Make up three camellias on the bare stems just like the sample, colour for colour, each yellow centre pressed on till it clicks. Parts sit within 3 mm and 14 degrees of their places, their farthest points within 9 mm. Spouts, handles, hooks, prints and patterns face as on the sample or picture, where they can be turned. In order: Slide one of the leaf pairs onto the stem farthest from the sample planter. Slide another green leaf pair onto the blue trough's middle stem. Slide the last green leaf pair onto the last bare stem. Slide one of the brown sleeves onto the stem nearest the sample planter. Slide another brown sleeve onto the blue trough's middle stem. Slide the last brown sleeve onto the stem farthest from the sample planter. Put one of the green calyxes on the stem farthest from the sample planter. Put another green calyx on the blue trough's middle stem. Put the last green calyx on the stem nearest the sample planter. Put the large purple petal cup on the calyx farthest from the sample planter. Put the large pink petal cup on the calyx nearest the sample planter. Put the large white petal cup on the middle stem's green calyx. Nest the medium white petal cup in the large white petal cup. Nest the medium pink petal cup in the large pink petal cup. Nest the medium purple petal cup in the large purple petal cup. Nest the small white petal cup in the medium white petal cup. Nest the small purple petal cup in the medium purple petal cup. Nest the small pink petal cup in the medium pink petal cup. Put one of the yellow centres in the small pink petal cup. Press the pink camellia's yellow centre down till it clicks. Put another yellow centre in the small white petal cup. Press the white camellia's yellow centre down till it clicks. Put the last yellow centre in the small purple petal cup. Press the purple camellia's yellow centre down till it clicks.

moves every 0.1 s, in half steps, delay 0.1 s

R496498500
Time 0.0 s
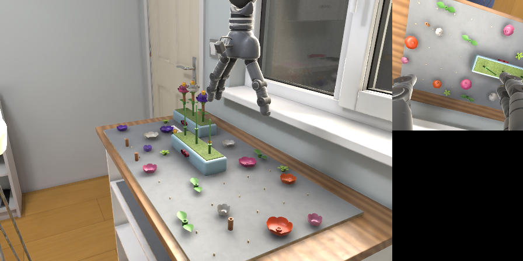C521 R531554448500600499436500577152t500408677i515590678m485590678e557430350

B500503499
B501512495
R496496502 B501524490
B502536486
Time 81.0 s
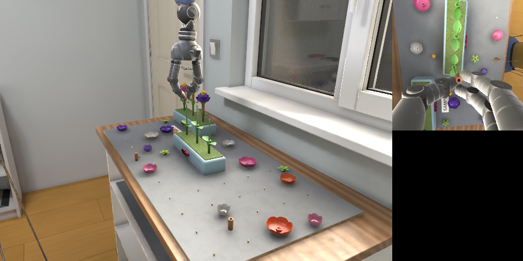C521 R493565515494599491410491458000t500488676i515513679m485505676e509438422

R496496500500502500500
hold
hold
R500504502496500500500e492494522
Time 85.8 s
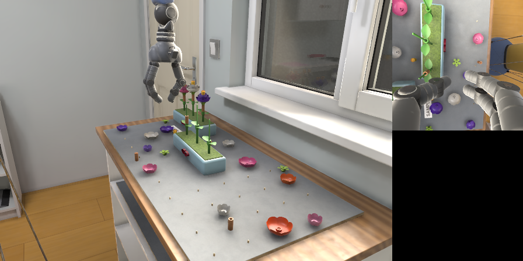C521 R474566502496599488409491459023t500476677i515523678m485522678e507430420

R432574458
R436574462502500500500
R440580464
R448580468502500500500
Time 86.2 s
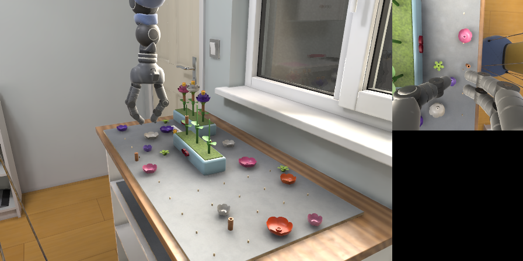C521 R459584492495599490409491459023t500476677i515523678m485522678e511448420

R462570478
R476554486e504546506
R486528494e504520500
R494508500502500500500
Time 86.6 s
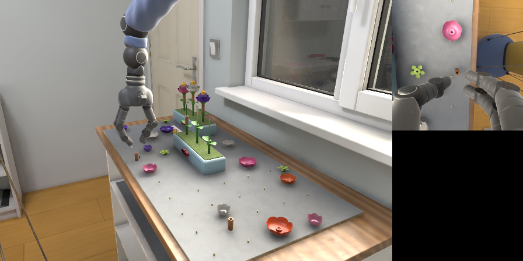C521 R452599487495599490409491459023t500476677i515523678m485522678e512457423

hold
hold
R498520500
R500542498
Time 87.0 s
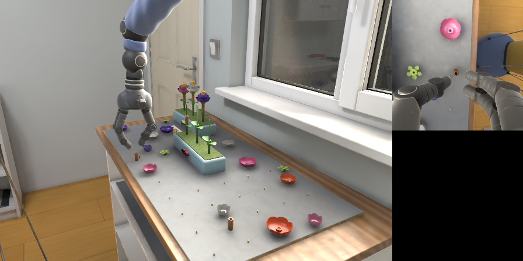C521 R452599487495599491409492459023t500476677i515523678m485522678e512457422

R500548498
R500540502500500500500
R496522502
hold
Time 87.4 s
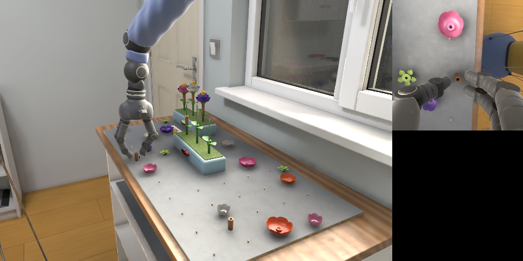C521 R452608487494599491409491459023t500476677i515523678m485522678e513465423

hold
R498498500t500504500i500496500m500496500
Rt500505500i500495500
Rt500505500i500495500m500496500
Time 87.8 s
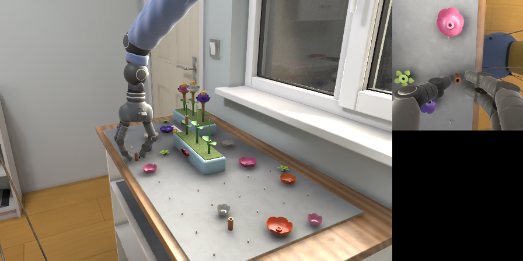C521 R452609487495599491409491459020t500478677i515521678m485521678e513466423

Rt500505500i500495500m500495500
Rt500505500i500495500
Rt500505500i500495500m500496500
Rt500505500i500495500m500495500
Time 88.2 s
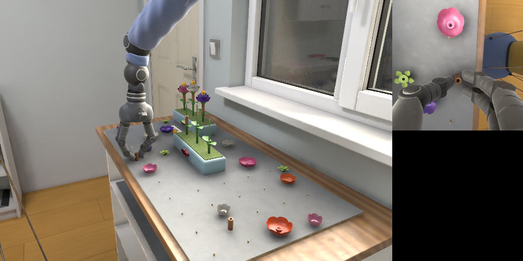C521 R452609487495599491409491459009t500484677i515515678m485515678e513466423

Rt500505500i500495500
Rt500500499i500499500m500495500
Rt500499499i500500499m500495500
Rm500495500
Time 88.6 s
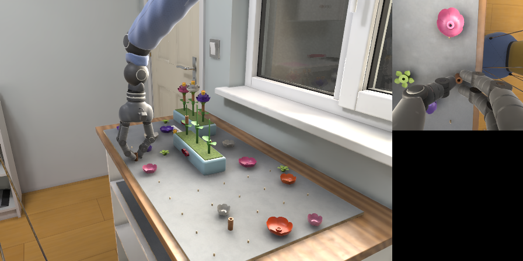C521 R452609487495599491409491459003t500487677i515514679m485511678e513466423

Rt500505499i500496499m500500499
Rt500509498i500493498m500499498
Rt500510497i500492498m500498498
R498494500i500491497
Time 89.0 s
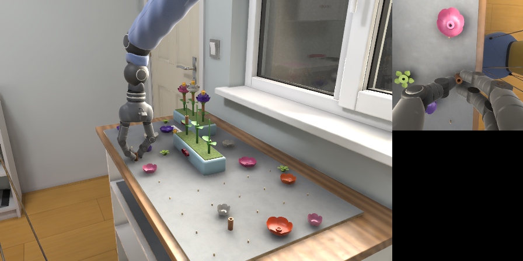C521 R452609487495599491409491459000t500488676i515513679m485508677e513466423

R498480500e500484496
R500462502e498470496
R512438504t500506498e500452484
R528420504e504440466
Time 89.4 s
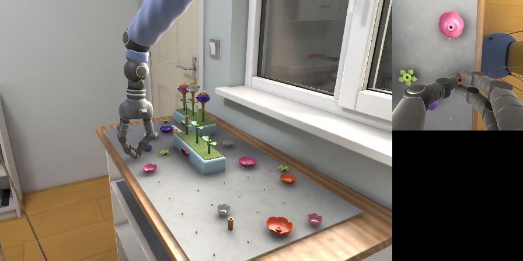C521 R453605487495599491409492459000t500489676i515514679m485506676e513462423

R548412506e502434458
R562412508e500434456
R568414510e498438456
R572418512e496442460
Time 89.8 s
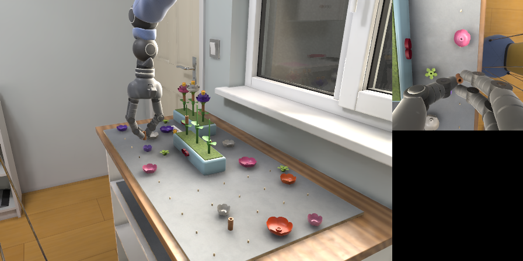C521 R462588488495599491409492459000t500489676i515514679m485506676e513448415

R574424512
R576424512
R578426512
R580430512
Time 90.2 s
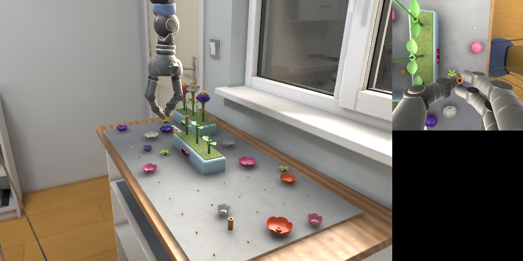C521 R481569491494599491409491459000t500489676i515514679m485506676e512434404

R584436512e490460486
R582448512
R562478512
R540506506
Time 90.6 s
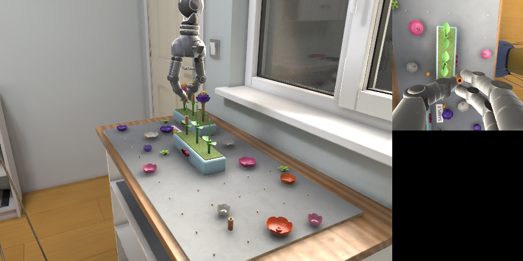C521 R497558493494599491409491459000t500489676i515514679m485506676e510427402

R518514502
hold
hold
hold
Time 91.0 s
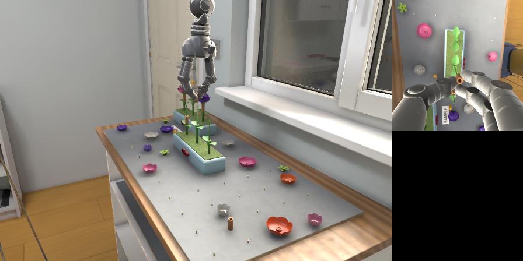C521 R503560494494599491409491459000t500489676i515514679m485506676e510429402

hold
R500502504496500498500
R502508506494500498500
hold
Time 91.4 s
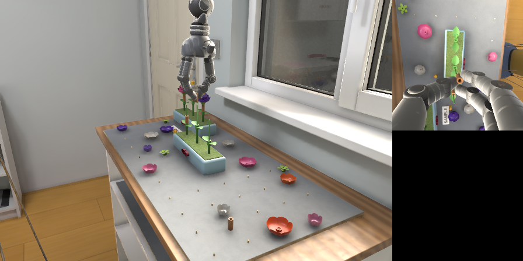C521 R503560494495599490409491459000t500489676i515514679m485506676e510428404

R498500502
Ri500489496
hold
hold
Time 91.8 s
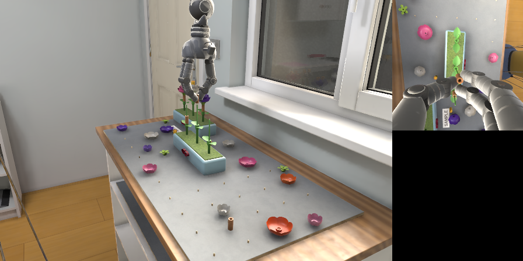C521 R504561494495599488409491459000t500489676i515514679m485506676e510429405

R498500502
R498504500
R498508500498500502500
R498512500
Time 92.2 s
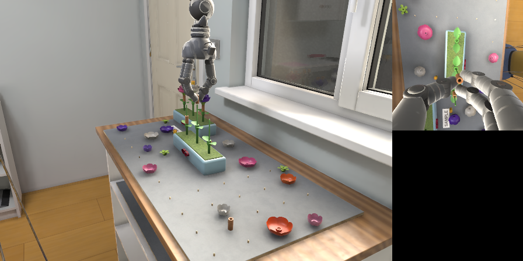C521 R504561494495599488409491459000t500489677i515514679m485506676e510429406

R498524500
R496538500
R496554500e508536512
R498562500e508538514
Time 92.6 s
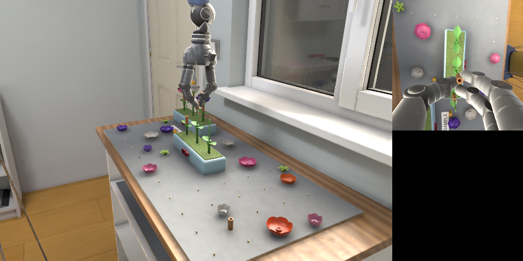C521 R504568494494599488409489459000t500489677i515514679m485506676e511435408

R498554500
R498538500
R496518500
hold
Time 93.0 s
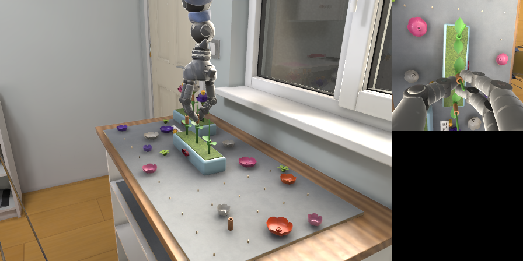C521 R504579494494599487409489459000t500489676i515514679m485506676e512440410

hold
hold
Rt500504498i500492497
Rt500501499i500497499
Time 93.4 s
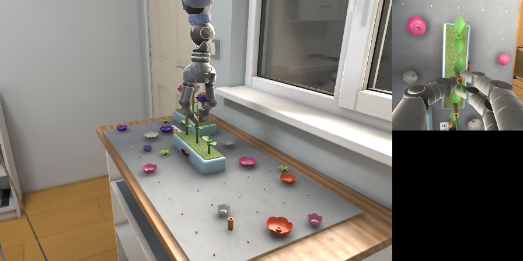C521 R504579494494599488409490459000t500489677i515514679m485506676e513441410

Rt500499500i500501500m500501500
Rt500498500i500502500m500503500
Rt500497500i500503500m500504500
Rt500496500i500504500m500505500
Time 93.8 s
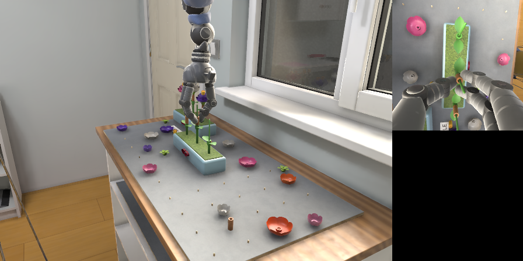C521 R504579494494599488409490459001t500488677i515515679m485507676e513440410

Rt500489500i500510499m500512501
Ri500506499m500512502
Rm500510502
hold
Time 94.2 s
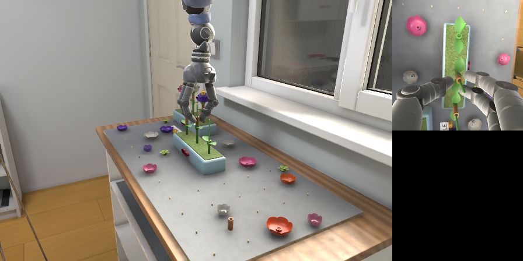C521 R504579494494599488409490459018t500479677i515522678m485517677e513440410

R498492502m500503501
R498470500
R496444500
R496418500
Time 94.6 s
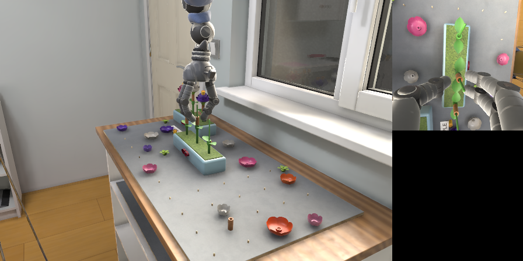C521 R504576494494599488409490459024t500476677i515523678m485522678e512437408

R498406494e488444478
R506426460500500500500e494454448
R512462424e502476422
R518494400500500500500e508498404
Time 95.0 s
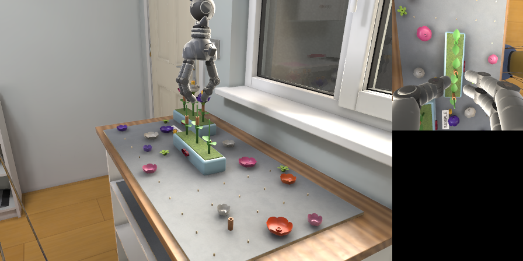C521 R504560491495599488409490459024t500476677i515523678m485522678e510428402

R518510396e508508406
R516520398500500500500e506514408
R516522402e502514410
R514526404
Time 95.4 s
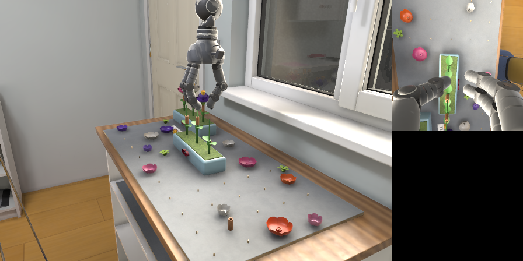C521 R509562469495599489409491459024t500476677i515523678m485522678e512428381

R514526402
R516532400500500500500
R516534402e492524410
R516536402e488522414
